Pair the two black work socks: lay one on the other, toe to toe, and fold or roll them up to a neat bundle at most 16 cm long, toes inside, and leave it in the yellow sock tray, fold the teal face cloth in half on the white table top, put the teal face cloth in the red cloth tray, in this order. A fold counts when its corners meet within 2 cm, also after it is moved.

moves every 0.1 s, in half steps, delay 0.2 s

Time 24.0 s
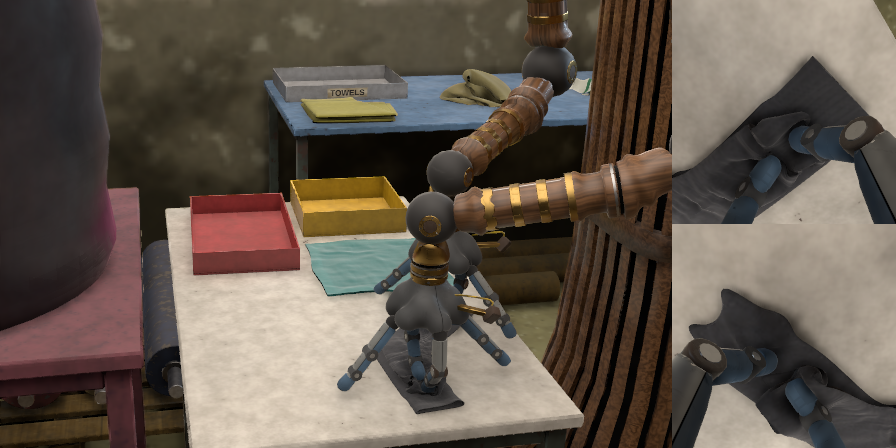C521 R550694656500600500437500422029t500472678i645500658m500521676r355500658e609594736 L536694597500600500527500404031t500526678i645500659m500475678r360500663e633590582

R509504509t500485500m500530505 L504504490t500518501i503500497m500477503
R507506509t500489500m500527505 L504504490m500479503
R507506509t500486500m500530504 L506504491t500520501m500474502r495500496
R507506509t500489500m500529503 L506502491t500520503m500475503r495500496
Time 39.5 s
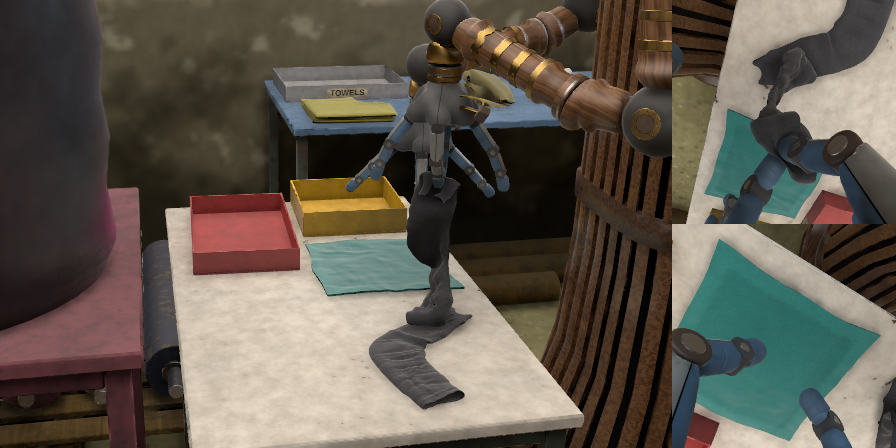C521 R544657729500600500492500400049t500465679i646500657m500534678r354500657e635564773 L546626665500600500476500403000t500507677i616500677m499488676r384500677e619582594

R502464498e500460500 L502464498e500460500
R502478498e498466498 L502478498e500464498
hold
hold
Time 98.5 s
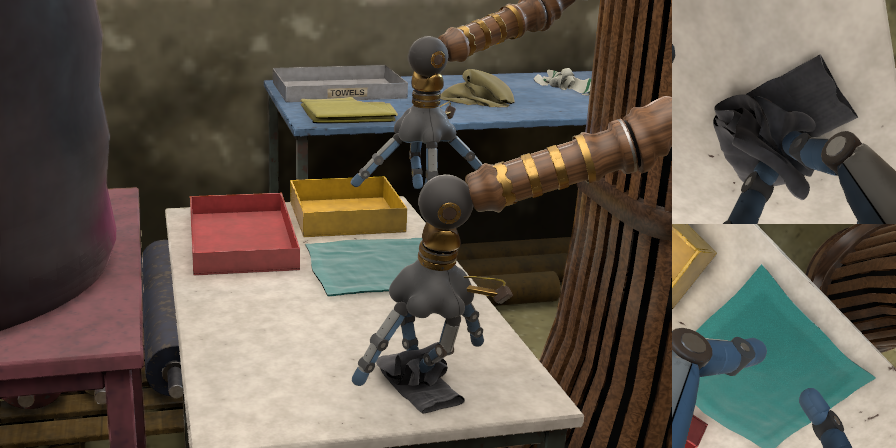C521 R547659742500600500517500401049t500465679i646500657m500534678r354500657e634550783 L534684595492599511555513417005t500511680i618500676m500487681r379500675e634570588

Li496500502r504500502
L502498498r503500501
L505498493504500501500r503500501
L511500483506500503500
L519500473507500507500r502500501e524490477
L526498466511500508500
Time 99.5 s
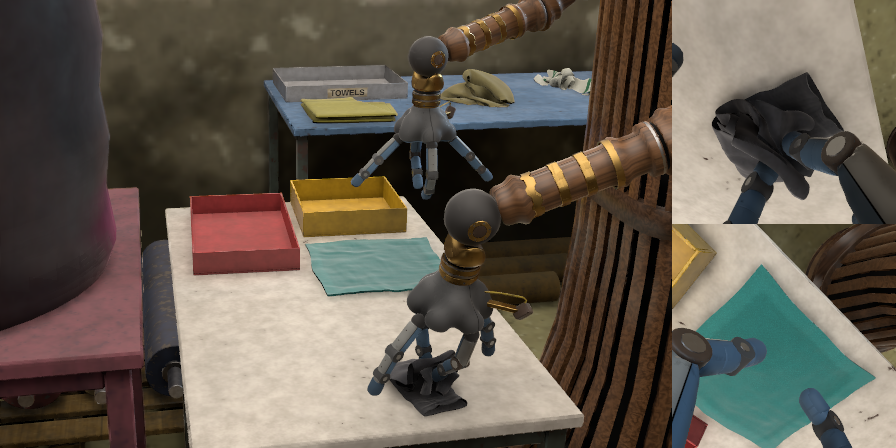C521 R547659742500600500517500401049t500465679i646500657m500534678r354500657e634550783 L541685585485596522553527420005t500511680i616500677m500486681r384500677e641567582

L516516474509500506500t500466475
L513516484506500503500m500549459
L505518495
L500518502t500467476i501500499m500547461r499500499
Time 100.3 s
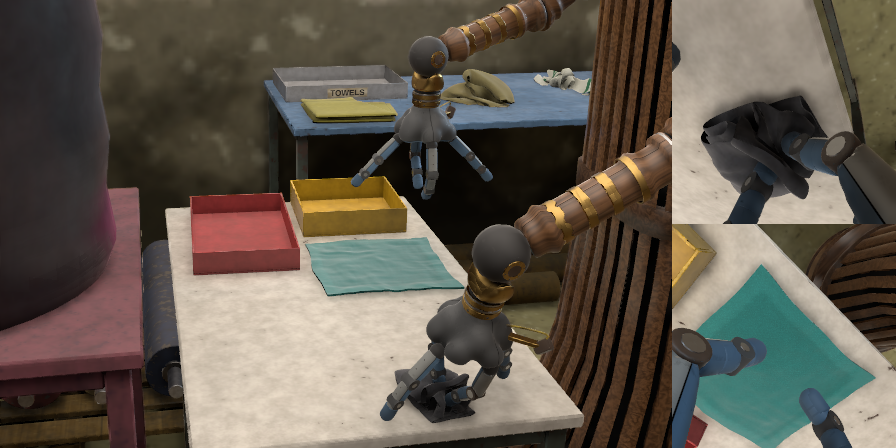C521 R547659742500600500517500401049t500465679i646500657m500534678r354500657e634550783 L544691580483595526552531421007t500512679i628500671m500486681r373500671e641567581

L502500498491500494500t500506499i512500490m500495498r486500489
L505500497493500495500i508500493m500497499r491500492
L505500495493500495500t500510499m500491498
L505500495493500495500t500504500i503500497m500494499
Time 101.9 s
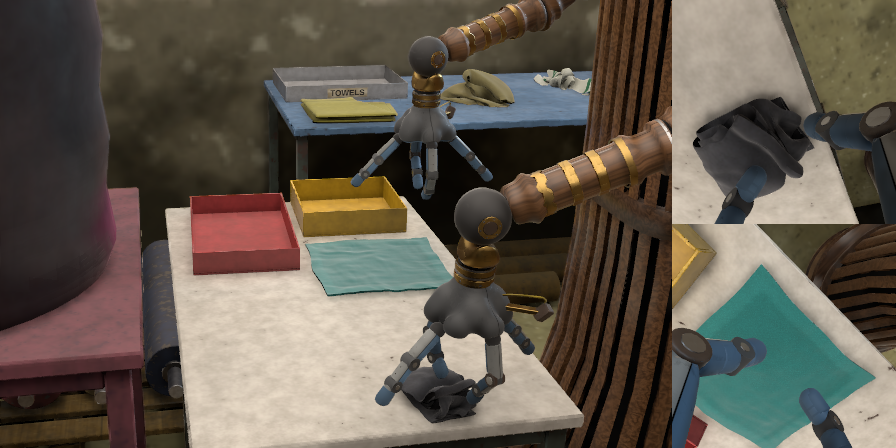C521 R547659742500600500517500401049t500465679i646500657m500534678r354500657e634550783 L547680575495600507555508417056t500538679i646500657m500462678r354500657e644566580

L524446465493490493500
L535454449495480495500
L545460432498472498500
L552466425500468498500
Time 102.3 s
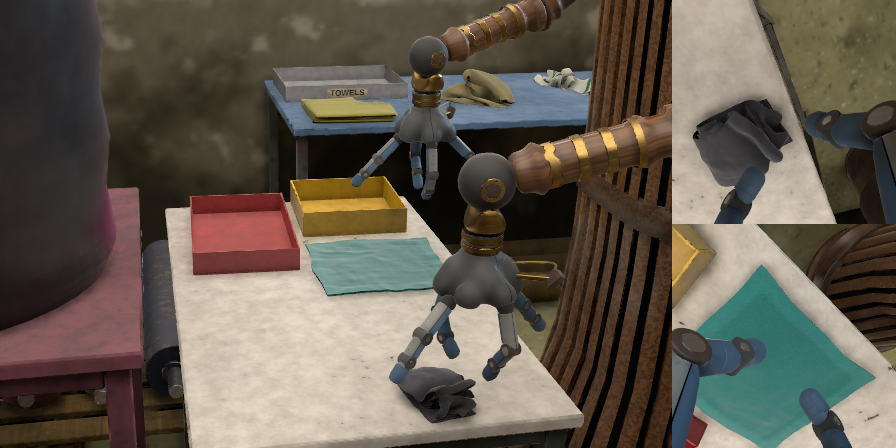C521 R547659742500600500517500401049t500465679i646500657m500534678r354500657e634550783 L552668567499600500562500422058t500538679i646500658m500461678r354500657e650563577

L553470423500466498500
L545474434500470500500
L534482451500478500500
L519488471500488500500
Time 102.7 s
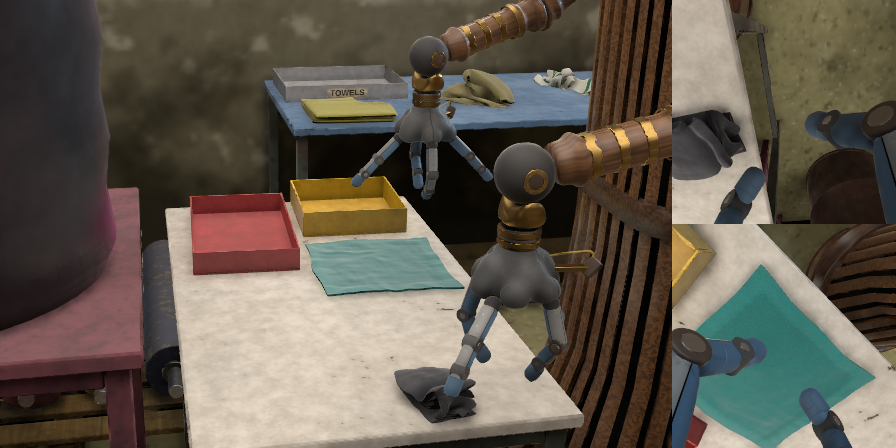C521 R547659742500600500517500401049t500465679i646500657m500534678r354500657e634550783 L563661551500600500579500439058t500538679i646500658m500461678r354500657e659560579

L508494487
hold
L500500502498500500500
hold
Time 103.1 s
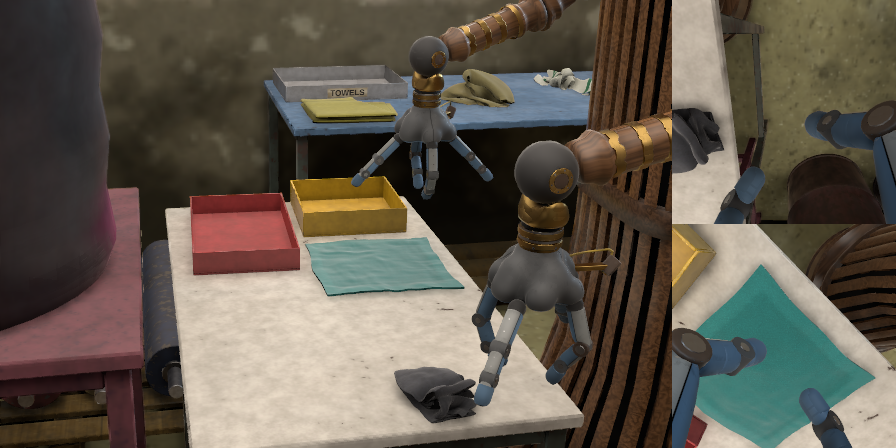C521 R547659742500600500517500401049t500465679i646500657m500534678r354500657e634550783 L566660547500600500583501444058t500538679i646500658m500461678r354500657e660559579

L500500500
Lt500502501m500499501r500500501
Lt500514504i493500505m500486504r507500505
Lt500534506i481500513m500462506r519500514
Lt500555503i471500518m500443502r530500519
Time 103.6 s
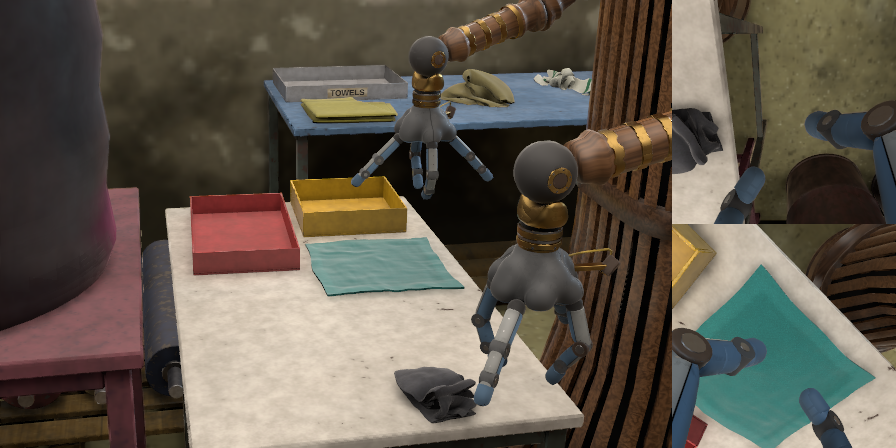C521 R547659742500600500517500401049t500465679i646500657m500534678r354500657e634550783 L566660547500600500583500444060t500540679i646500658m500460679r354500657e660559579

Lt500557496i471500515m500443496r529500516
Lt500537494i480500510
Lt500518495i490500504
hold
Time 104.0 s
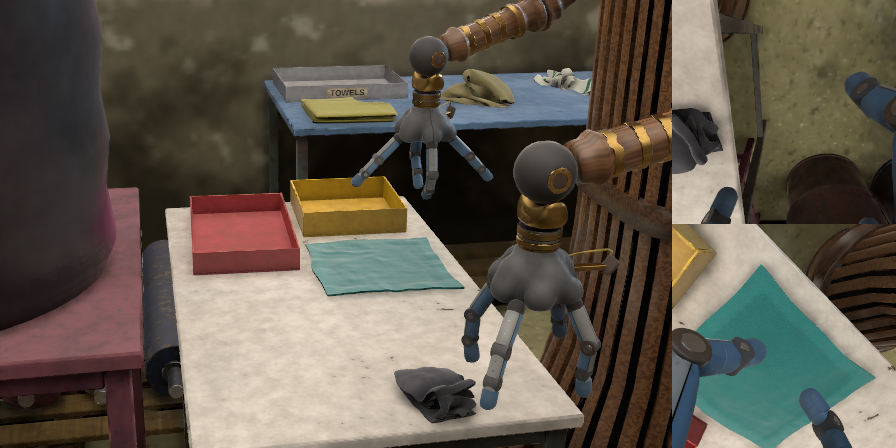C521 R547659742500600500517500401049t500465679i646500657m500534678r354500657e634550783 L566660547500600500583500444179t500600682i615500676m500401682r384500677e660559579

hold
hold
Rt500495502i498500502m500505502r502500502 Lt500499500
Rt500476506i489500509m500525506r511500509 Lt500499500
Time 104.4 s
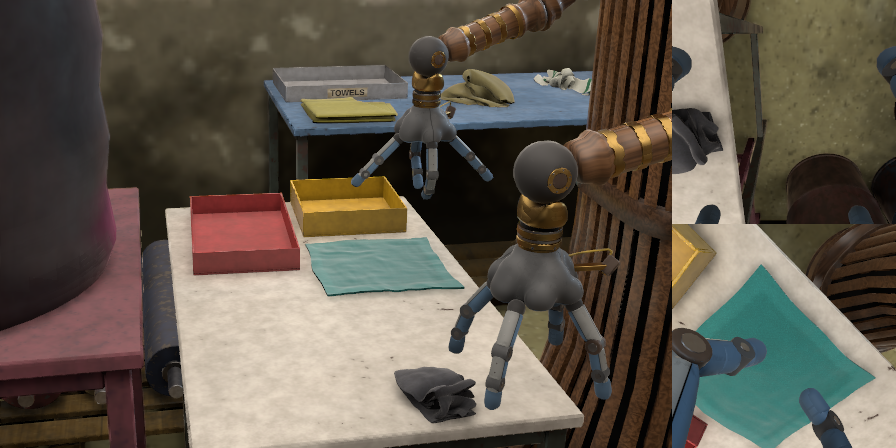C521 R547659742500600500517500401049t500465679i646500657m500534678r354500657e634550783 L566660547500600500583500444195t500611679i609500679m500391679r390500679e660559579

Rt500453506i476500516m500551506r524500516
Rt500440500i468500518m500564500r532500518
Rt500451495i474500513m500553494r526500513
Rt500469494
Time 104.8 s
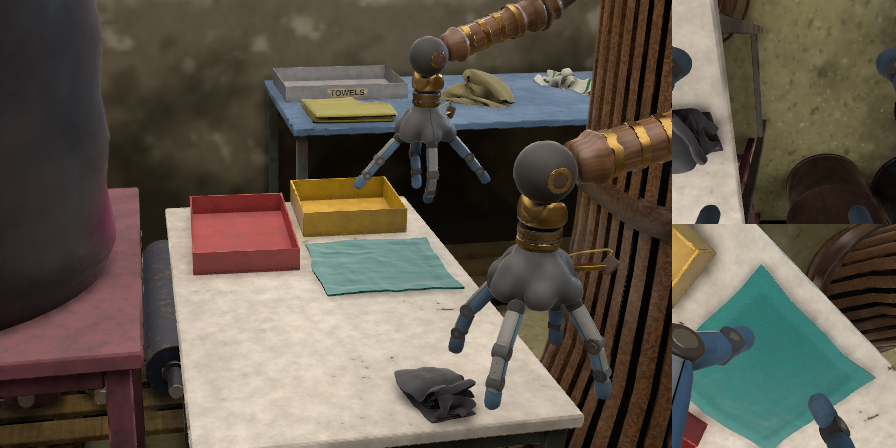C521 R547659742500600500517500401138t500421686i625500672m500579686r375500672e634550783 L566660547500600500583500444195t500609679i609500679m500391679r390500679e660559579

Rt500485496
Rt500493498
hold
R500500498t500506499i496500500m500497500r504500500 Lt500497500i497500500m500503500r503500500
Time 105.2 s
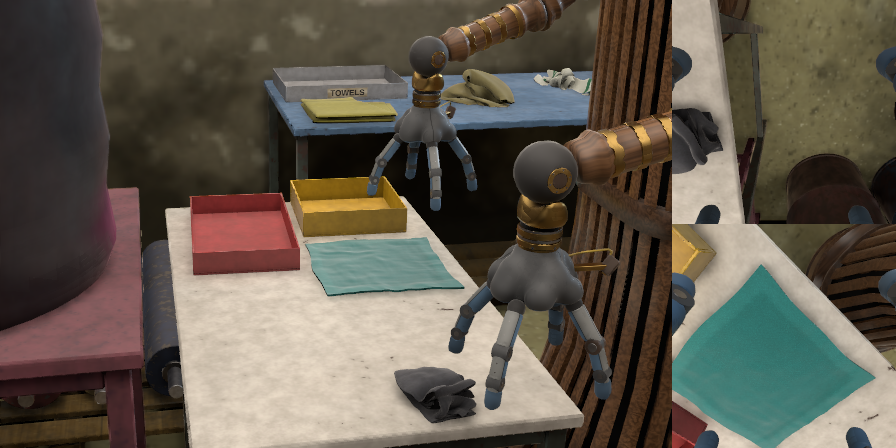C521 R547659742500600500517500401195t500390680i611500678m500608679r389500678e634550783 L566660547500600500583500444195t500610679i609500679m500391679r390500679e660559579

R500498486500504500500t500507500i494500500m500495500r506500500 L500498500t500495500i495500500m500505500r506500500
R499498467500510500500m500495500 L500496500t500493500i495500500m500505500r508500500
R497496441500516500500t500499500i499500500m500499500r501500500 L500496500t500496500i495500500m500504500r505500500
R497496418500522500500t500507502i488500503m500488503r512500503 L502494500t500495500i493500500m500506500r506500500
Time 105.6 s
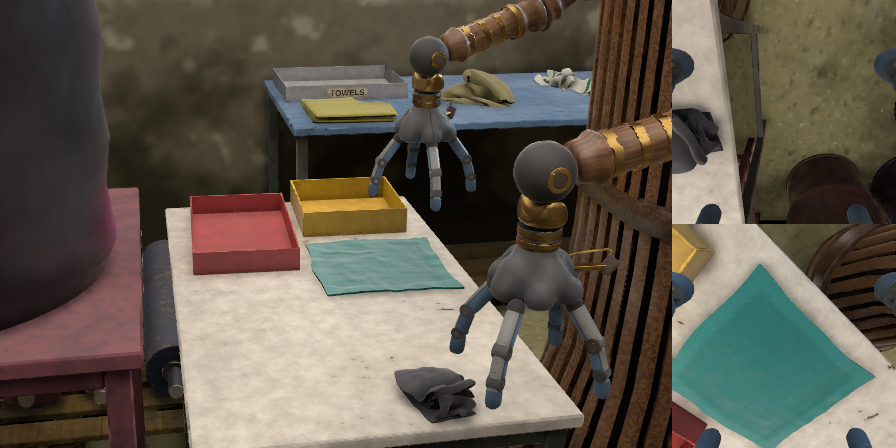C521 R547659740500600500514500401190t500395679i605500679m500605679r395500679e634552781 L566660547500600500583500444191t500606679i605500679m500395679r394500679e660559579

R495494404500526500500t500500499i497500500m500498500r503500500 L502494500t500492500i495500500m500509500r505500500
R496494400500528500500t500503499i497500499m500498499r503500499 L502494500t500491500i494500500m500506500r507500500
R494494398500528500500t500501500i498500500m500498500r502500500 L500494500t500492500i491500500m500508500r510500500
R494496398500528500500t500513503i482500503m500482503r518500503 L500492500t500494500i493500500r506500500
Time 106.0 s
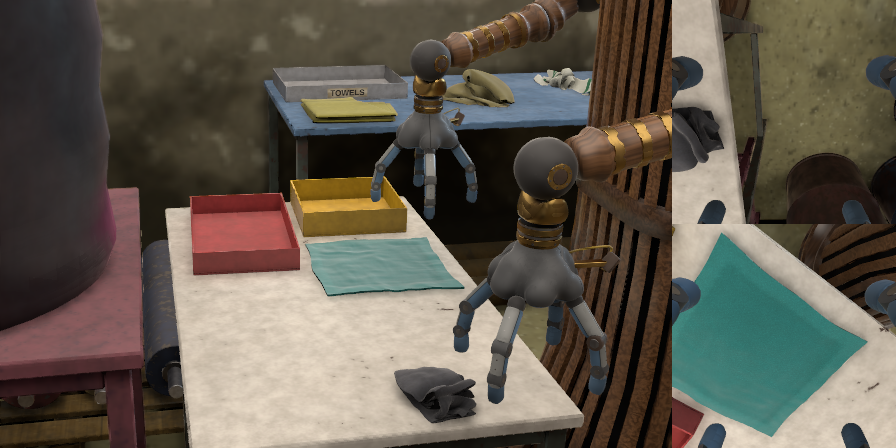C521 R546657718500600500494500400183t500397679i599500680m500599680r401500680e632558769 L566659547500600500583500444171t500595679i598500679m500404679r403500679e661559579

R496494398500528500500t500503500i500500499m500500499r500500499 L500492502t500495500i490500500m500510500r509500500
R496494398498528500500t500506501i490500501m500491501r510500501 L502492502t500494500i494500500m500511500
R496494398498528500500t500496498i508500498m500508498r492500498 L502492502t500494500i490500500m500511500r511500500
R496494400498528500500t500499499i504500499m500504499r496500499 L502492502t500494500i494500500m500505500r506500500
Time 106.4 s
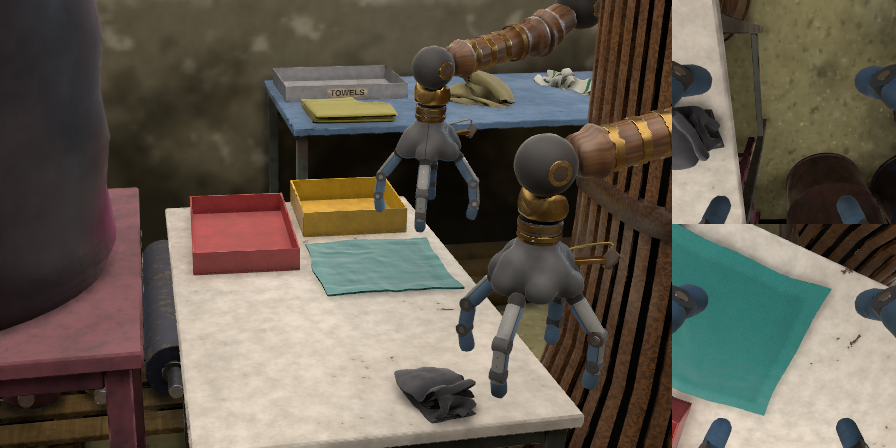C521 R545656698499600501474500403168t500404680i592500681m500592681r408500681e626565756 L566657547500600500583500444157t500589679i588500679m500412679r412500679e661559579

R496494400498528500500 L500492500t500493500i490500500m500504500r510500500
R496494398498526500500t500501499i501500499m500501499r499500499 L500492500t500493500i494500500m500507500
R494494398498526500500 L502492502t500493500i490500500m500511500r511500500
R496494400498528500500t500503500i499500500r501500500 L502492502t500493500i494500500m500511500r506500500
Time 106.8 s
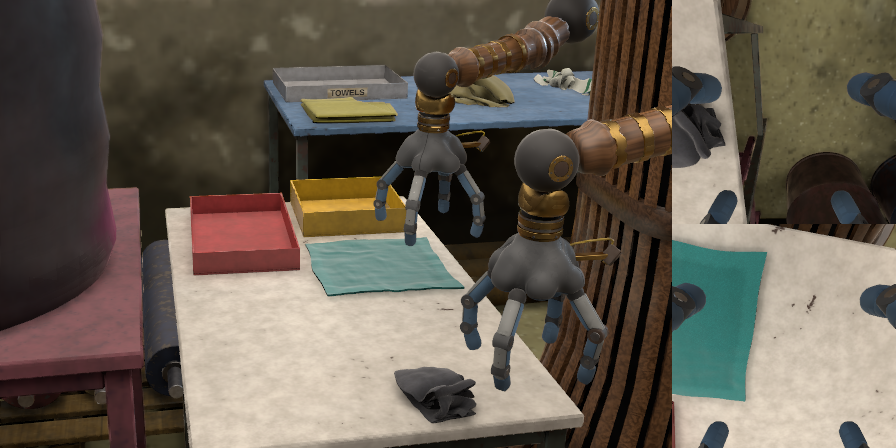C521 R544655675499600500454500411173t500403679i596500679m500596680r404500679e617570745 L566656547500600500583500444141t500581679i579500679m500420679r421500679e661558579

R496494400498528500500t500504501i497500501m500498501r503500501 L502492502t500493500i490500500m500511500r510500500
R496492400498528500500t500509502i489500502m500490502r511500502 L501492504t500493500i494500500m500506500
R496492400498528500500t500501500i498500500m500499500r501500500 L501492504t500491500i490500500m500505500r511500500
R496494400498528500500t500508501i487500501m500487501r513500501 L502492502t500488500m500507500r506500500
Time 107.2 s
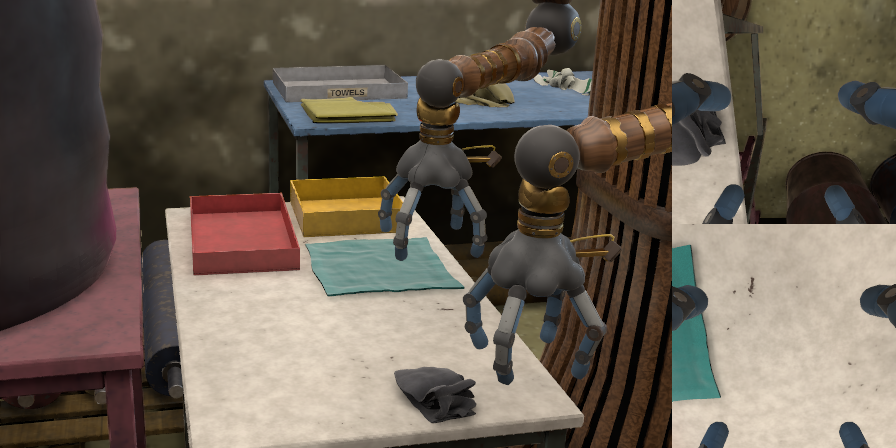C521 R542654652499600501436500424168t500407679i594500679m500595680r406500679e603573733 L566654547500600500583500444119t500572679i570500679m500433679r431500679e662558579

R498494398498528500500t500497499i503500499m500503499r497500499 L502492502t500488500i490500500m500511500r510500500
R498492398498528498500t500502500i496500500m500496500r504500500 L502492502t500488500i488500500m500507500
R496492400496526497500t500511500i483500500m500484500r517500500 L502492502t500494500i488500500m500509500r511500500
R496492400496526499500t500501499i502500499m500501499r499500499 L502490502t500493500i494500500m500507500r507500500
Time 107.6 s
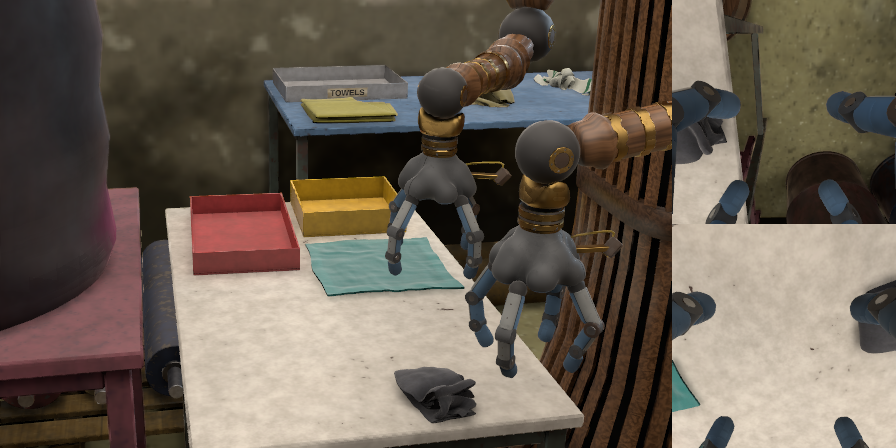C521 R541653629499600501420500440157t500411680i587500680m500588680r413500680e587573719 L566653547500600500583500444098t500558679i560500679m500441679r441500679e662558579

R498492400498528500500 L502490502t500494500i495500500m500511500r505500500
R498492400498528500500t500494499i510500498m500509498r490500498 L502492502t500492500i493500500m500507500r507500500
R499494403496526499500i504500499r496500499 L502492502t500494500i489500500m500506500r511500500
R498494411496524499500 L502492502t500494500i494500500m500506500r511500500
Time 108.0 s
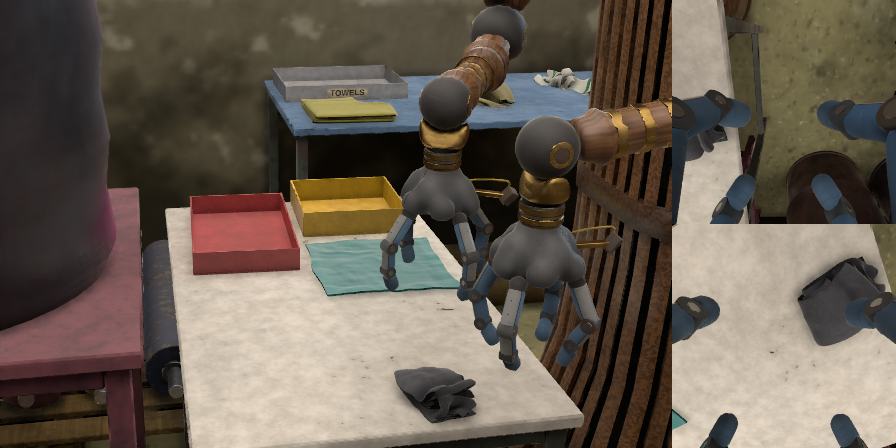C521 R540652606499600502409500458154t500413679i586500680m500587680r414500680e571569701 L566651547500600500583500444079t500549679i551500679m500451679r449500679e663558579

R498494435496518499500 L502494502t500494500i494500500m500506500r506500500
R500494460496510499500 L501496504t500495500i496500500m500506500r503500500
R505496485 L501496504t500492497i488500496m500511496r511500496
R504496499498502500500 Lt500498500i498500500m500502500r501500500
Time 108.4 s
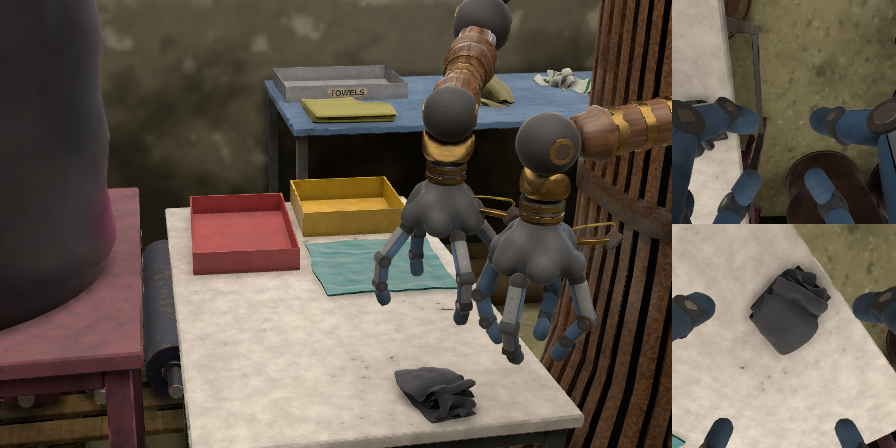C521 R539651589499600501403499474156t500412679i588500679m500588679r413500679e564563688 L566650547500600500583500444064t500542679i542500679m500458679r460500679e663558579

hold
hold
Lt500501500
hold
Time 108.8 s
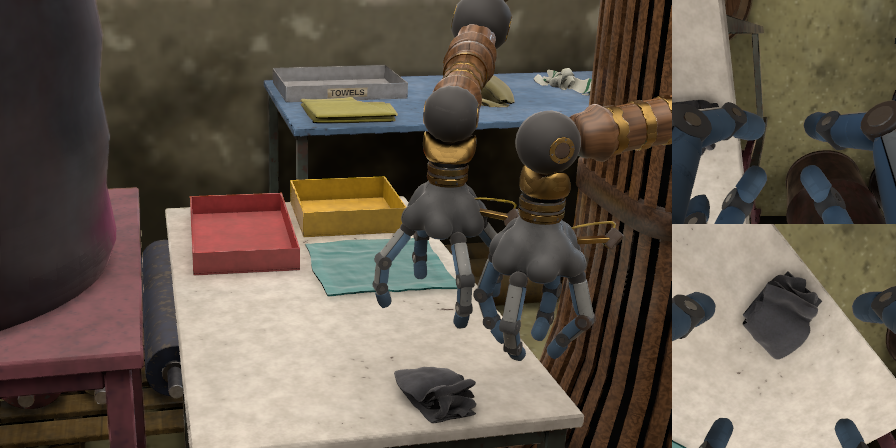C521 R539651588499600500403499475156t500412679i588500679m500588679r413500679e564562687 L566650547500600500583500444058t500539679i538500679m500461679r462500679e663558579

hold
R499498504 L501498504
hold
R501498504
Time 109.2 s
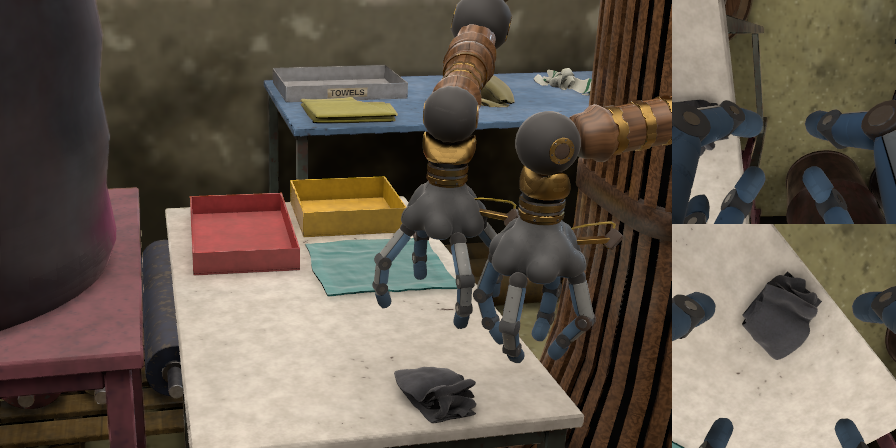C521 R539651587499600500403499475156t500412679i588500679m500588679r413500679e564562687 L566650547500600500583500444059t500539679i539500679m500461679r461500679e663558579

hold
hold
R502504502 L502502502
R502514502e503514494 L502514502e499516494
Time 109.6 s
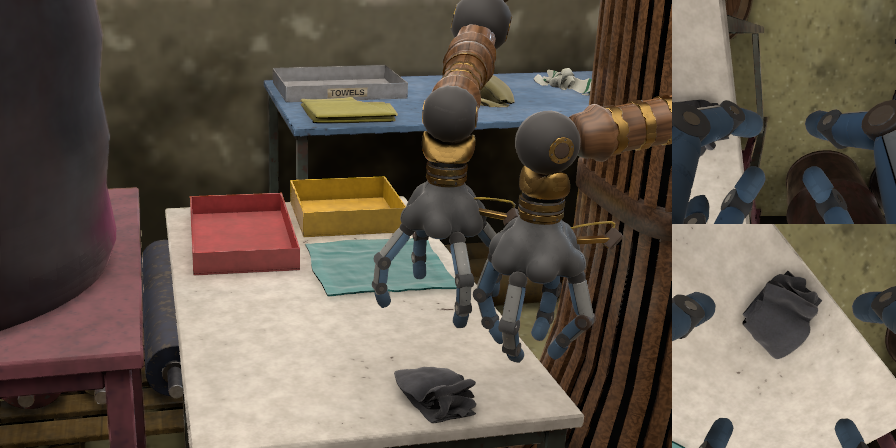C521 R539651588499600500403499475156t500412679i588500679m500588679r413500679e564563688 L566650547500600500583500444059t500539679i539500679m500461679r461500679e663558579

R502530502e503534496 L502530502e499532494
R503544505e501542496 L502544502e496544497
R502550502e499538494 L502550502e494544501
R502546502e497536493 L501544504e496542499
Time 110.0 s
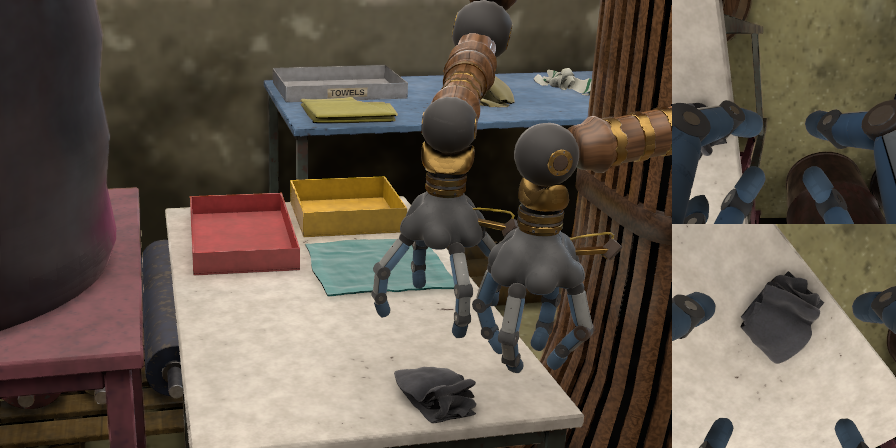C521 R539658588499600500403499475156t500412679i588500679m500588679r413500679e565569687 L566657547500600500583500444059t500539679i539500679m500461679r461500679e663563578

R502538502e499538496 L501538504e498540500
R502534502e498538498 L502534502e498540500
R504536503e499538496 L502536502e498540500
R502534502e499538496 L502534502e498540498
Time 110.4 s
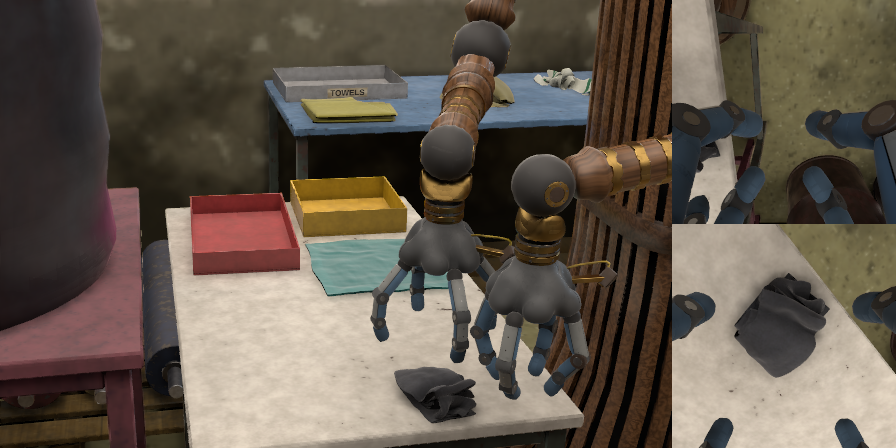C521 R539667588499600500403499475156t500412679i588500679m500588679r413500679e565577687 L566667547500600500583500444059t500539679i539500679m500461679r461500679e663572578

R502524502e498538498 L502522502e500538498
L502506502e500520498
hold
hold
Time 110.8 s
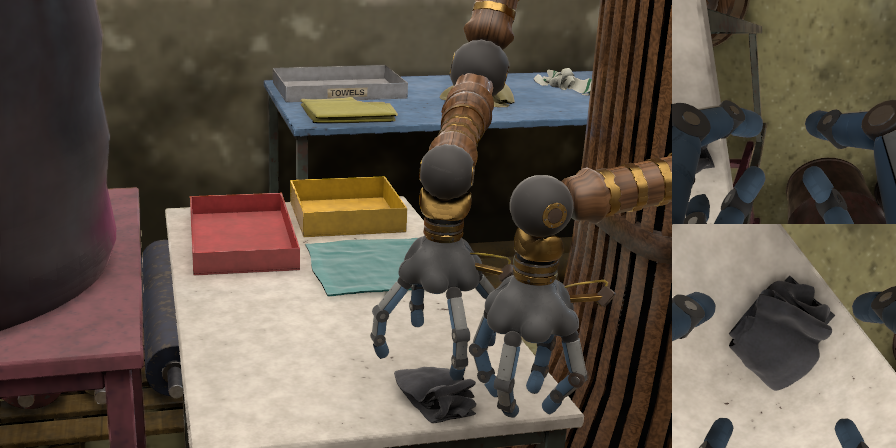C521 R539673588499600500403499475156t500412679i588500679m500588679r413500679e565585688 L566672547500600500583500444059t500539679i539500679m500461679r461500679e663579578

hold
hold
R502508502
R502522502
R502540502
